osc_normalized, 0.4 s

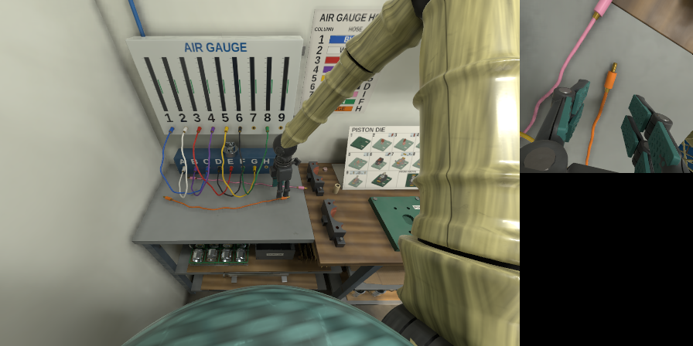R 644 -209 941, 0 0 -100, -100 -2 0, 54. Base. Camera 131 -16 1563, 70 -14 -70, -19 -98 0

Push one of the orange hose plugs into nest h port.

[-0.007, -0.001, -0.178, 0.000, 0.000, 0.028, 0.51, 0.000, 0.000, 0.000]
